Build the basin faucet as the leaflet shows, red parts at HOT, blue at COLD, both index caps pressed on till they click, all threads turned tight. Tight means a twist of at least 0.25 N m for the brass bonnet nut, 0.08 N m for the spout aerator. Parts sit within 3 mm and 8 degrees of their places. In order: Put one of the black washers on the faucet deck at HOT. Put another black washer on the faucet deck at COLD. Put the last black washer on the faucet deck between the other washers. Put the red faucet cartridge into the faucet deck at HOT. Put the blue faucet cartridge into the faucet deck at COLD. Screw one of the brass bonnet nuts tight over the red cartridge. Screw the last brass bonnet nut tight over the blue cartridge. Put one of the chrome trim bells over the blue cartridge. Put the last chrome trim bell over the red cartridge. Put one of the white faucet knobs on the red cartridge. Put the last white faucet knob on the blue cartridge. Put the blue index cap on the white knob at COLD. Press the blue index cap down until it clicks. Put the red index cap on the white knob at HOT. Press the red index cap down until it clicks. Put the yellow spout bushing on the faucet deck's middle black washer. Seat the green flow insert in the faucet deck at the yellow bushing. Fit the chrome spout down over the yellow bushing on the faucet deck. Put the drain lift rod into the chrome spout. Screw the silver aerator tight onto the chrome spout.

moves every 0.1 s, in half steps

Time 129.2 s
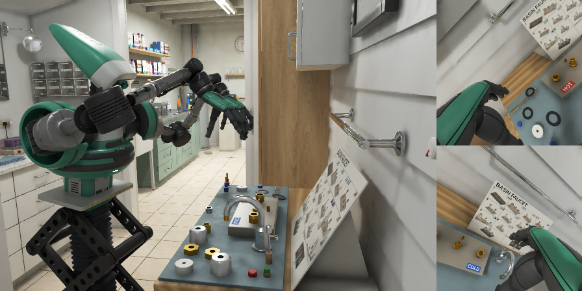C510 R505537518500600500593500464096t515488623i521606624m504606625r487607622l472604602e436513459 L517544614500600499407500536096t515512623i521394624m504394625r487393622l472396602e453556664

hold
B498503506
B493511521
B487520540
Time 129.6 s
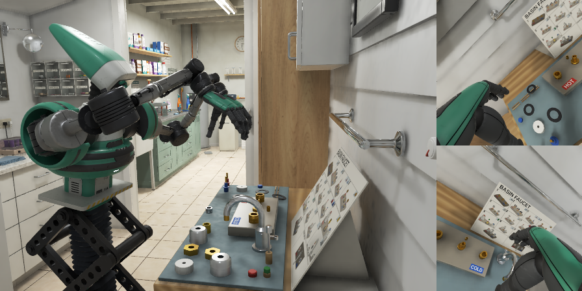C510 R506538523499600501594501467096t515488623i521606624m504606625r487607622l472604602e438513462 L515544620500600500406500533096t515512623i521394624m504394625r487393622l472396602e450556667

L497500512 B483526552
B482525551
B486520540
B493510521
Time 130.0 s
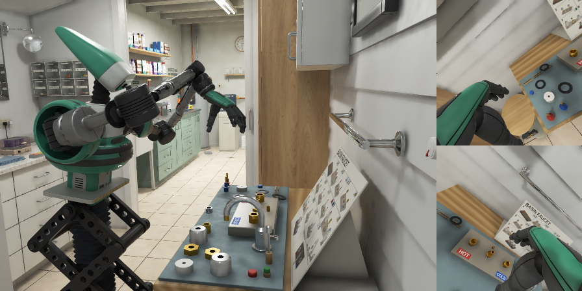C510 R505537554500600499598500480096t515488623i521606624m504606625r487607622l472604602e447513481 L502544650500600498402501520096t515512623i521394624m504394625r487393622l472396602e431556686

hold
hold
hold
hold
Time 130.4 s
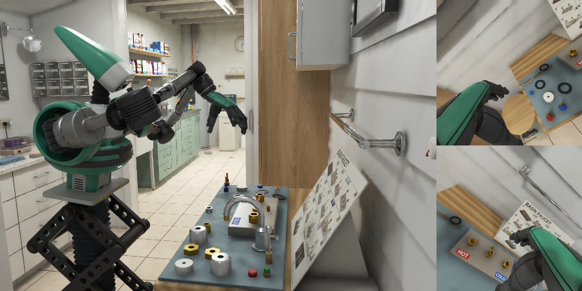C510 R507537550499600500598501480096t515488623i521606624m504606625r487607622l472604602e448513482 L503544647500600499402500520096t515512623i521394624m504394625r487393622l472396602e430556686

hold
hold
hold
hold
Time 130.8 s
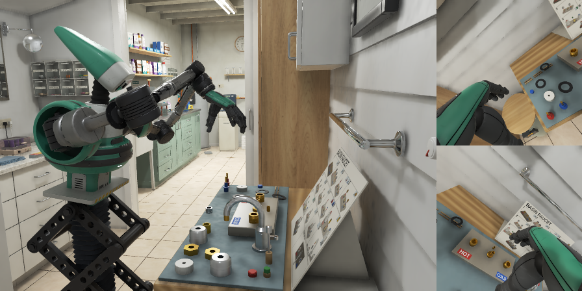C510 R506537552500600500598500480096t515488623i521606624m504606625r487607622l472604602e448513482 L502544648500600499402500520096t515512623i521394624m504394625r487393622l472396602e430556687

hold
hold
hold
R497496501e502502501 L498496499e504500501
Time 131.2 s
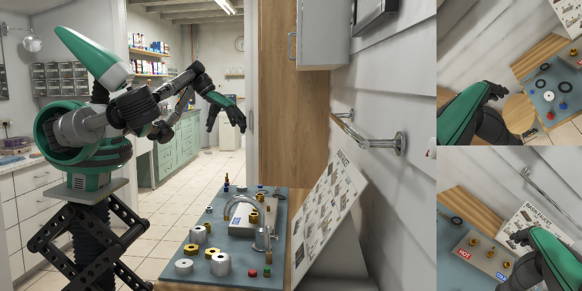C510 R506537552500600500598500480096t515488623i521606624m504606625r487607622l472604602e448513482 L502544648500600499402500520096t515512623i521394624m504394625r487393622l472396602e430556687

Re504508501 Le506502502
Re506514502 Le509504506
Re507516503 Le510504506
Re509522506 L500498500e512506507
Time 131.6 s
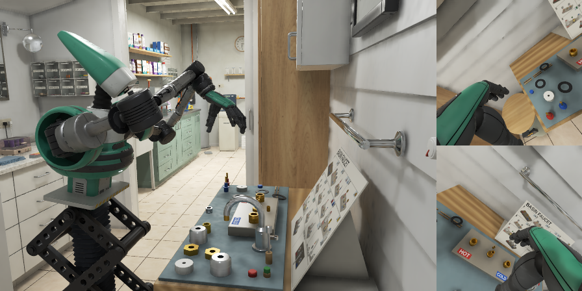C510 R506537552499600500598500480096t515488623i521606624m504606625r487607622l472604602e449515483 L502544648500600499402500520096t515512623i521394624m504394625r487393622l472396602e432557687

R500494500e510522506 Le512502507
Re510524506 Le512504507
Re512524507 Le510504506
R500498500e512524509 Le509504506
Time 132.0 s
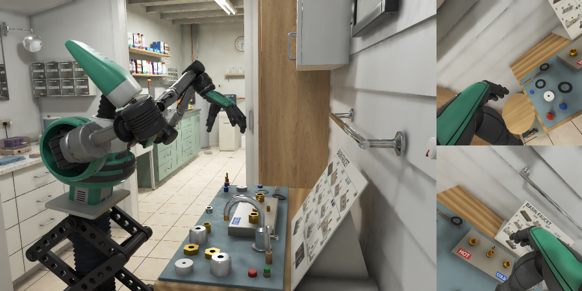C510 R506537552500600500598500480096t515488623i521606624m504606625r487607622l472604602e451520484 L502544648500600499402500520096t515512623i521394624m504394625r487393622l472396602e434558689

Re510522508 Le507502505
Re510522508 Le507504505
R500500500e512526509 Le507504505
Re513528510 L501500498e507506505
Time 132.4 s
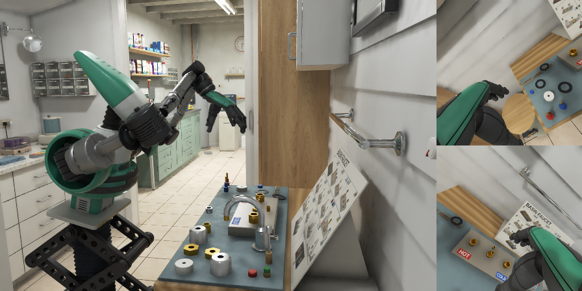C510 R506537552500600500598500480096t515488623i521606624m504606625r487607622l472604602e453525485 L502544648500600499402500520096t515512623i521394624m504394625r487393622l472396602e436558690

Re510522508 Le504502501
R500498500 L500498500
hold
hold
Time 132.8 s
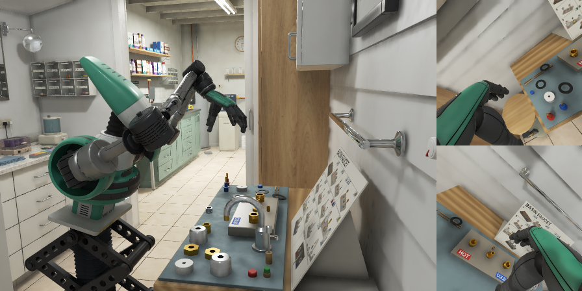C510 R506537552500600500598500480096t515488623i521606624m504606625r487607622l472604602e455528486 L502543648500600499402500520096t515512623i521394624m504394625r487393622l472396602e436558690

hold
hold
hold
hold
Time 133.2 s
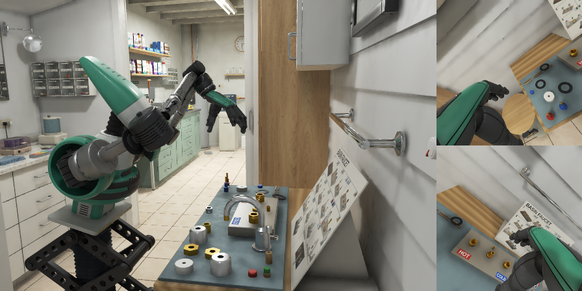C510 R506537552500600500598500480096t515488623i521606624m504606625r487607622l472604602e455528486 L502544648500600499402500520096t515512623i521394624m504394625r487393622l472396602e436558690

hold
R497502501502500501500
R497506507505500504500
R495510513510500506500
R494514519516498509500e502510494
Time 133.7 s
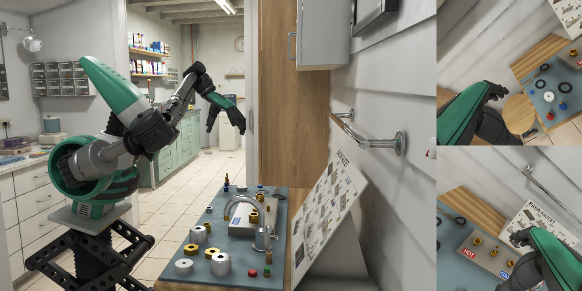C510 R505538554497600505598504480096t515488623i521606624m504606625r487607622l472604602e455529486 L502544648500600499402500520096t515512623i521394624m504394625r487393622l472396602e436558690

R490518524523498513500e500510489
R488518530528498517500e502508494
R483518536532500521500e500510489
R477518542537500526500e502512490
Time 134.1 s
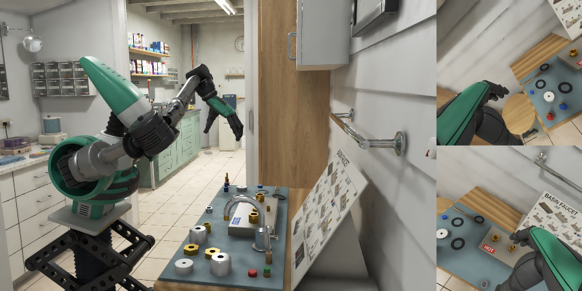C510 R502542561484596524597520483096t515488623i521606624m504606625r487607622l472604602e455530485 L502544648500600499402500520096t515512623i521394624m504394625r487393622l472396602e436558690

R473516547542502530500e501518486
R469510550547504534500e503522486
R466502553553508540500e504524484
R461490554556510548500e502522484
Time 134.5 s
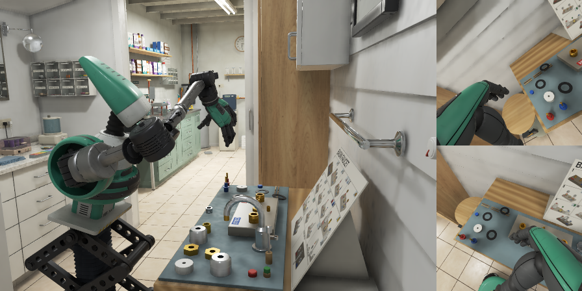C510 R495543573464575555587548492096t515488623i521606624m504606625r487607622l472604602e456534482 L502544648500600499402500520096t515512623i521394624m504394625r487393622l472396602e436558690

R460478553558514555500e502526484
R463464550559516562500e502530484
R467450545561520569500e499528480
R477436536562522576500e499530480
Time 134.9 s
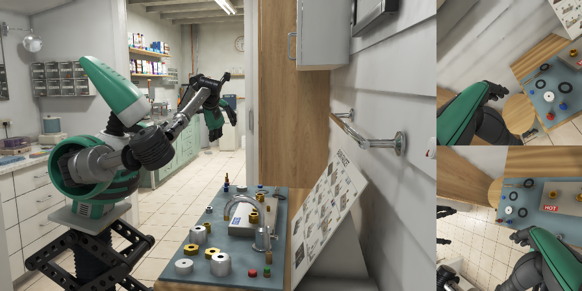C510 R487533584449526582558581510096t515488623i521606624m504606625r487607622l472604602e456539479 L502544648500600499402500520096t515512623i521394624m504394625r487393622l472396602e436558690

R489424523563524585500e501536481
R507412509562524594500e497532480
R523412496560524604500e497536480
R547410480560522610500e496536479
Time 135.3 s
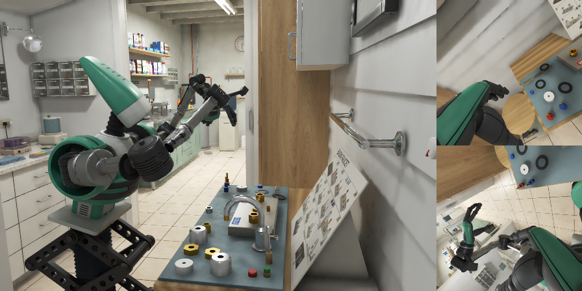C510 R490513586470460587502590543096t515488623i521606624m504606625r487607622l472604602e456546475 L502544648500600499402500520096t515512623i521394624m504394625r487393622l472396602e436558690

R566416464558520618500e494538478
R588430447556518624500e492538477
R606448434557514628500e491540479
R620470425558512631500e491540479
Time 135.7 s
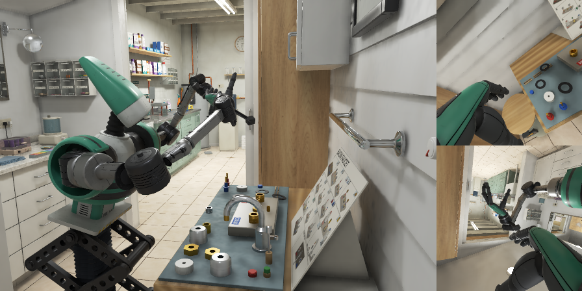C510 R511498574532429563447542574096t515488623i521606624m504606625r487607622l472604602e454553471 L502544648500600499402500520096t515512623i521394624m504394625r487393622l472396602e436558690

R628488422559510633500e491536484
R622504426556512630500e493532486
R601510441548514616500e495522491
R574518461540516600500e499514497
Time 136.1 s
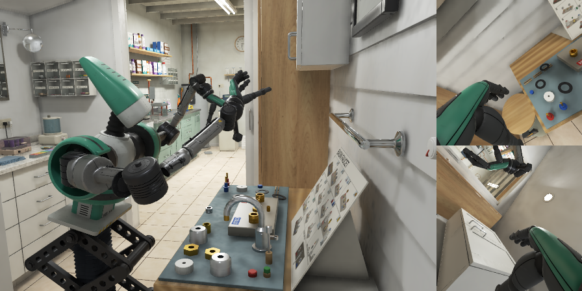C510 R535500560586464537451465579096t515488623i521606624m504606625r487607622l472604602e453558468 L502544648500600499402500520096t515512623i521394624m504394625r487393622l472396602e436558690

R552524473532518588500
R537536478525516583500
R529554471521516584500
R527572455518520585500e493502491
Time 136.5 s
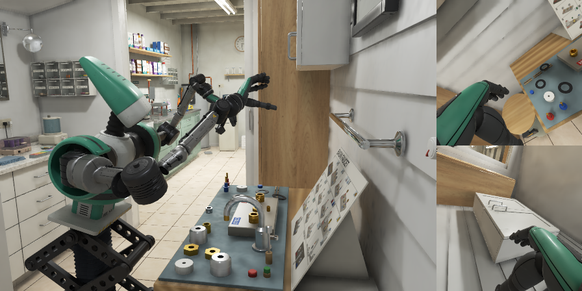C510 R544511554596514524491433574096t515488623i521606624m504606625r487607622l472604602e452558467 L502544648500600499402500520096t515512623i521394624m504394625r487393622l472396602e436558690

R523594432515524588500e489508485
R517612410509524590500e480506475
R504622392505524590500e472498467
R484622384503524590500 L498498499
